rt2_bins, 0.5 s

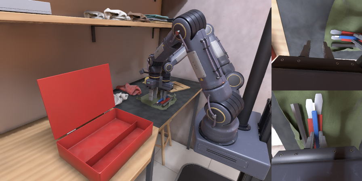R 427 -69 26, 0 0 -100, 100 -9 0, 12. L 430 84 87, 0 0 -100, -9 -100 0, 34. Base. Camera 57 845 471, 51 -77 -38, -83 -56 2

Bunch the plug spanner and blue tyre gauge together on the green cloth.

0 135 128 127 128 127 120 233 128 128 128 128 128 128 176 128 128 128
